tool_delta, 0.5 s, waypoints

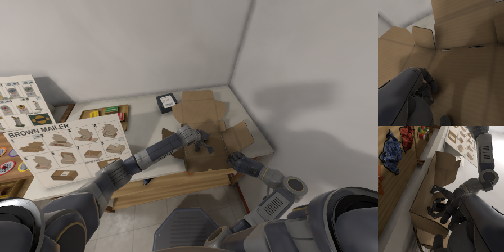R 222 566 281, -10 47 88, -99 -15 -3, 12, tips 17 26 106, 18 63 108, 7 44 74, -10 40 66, -22 39 60. L 74 623 374, 0 100 0, -63 0 -78, 31, tips 16 -15 107, 16 -78 108, 6 -44 74, -10 -40 66, -21 -39 59. Base. Camera 623, 0 77 64, 100 0 0

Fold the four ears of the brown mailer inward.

R500500501500500500488t500508500i501490500m500500500r500500500l501500500 L499501510500500500501t500501500i499500500m500500500r500500500l500500501 B500500500
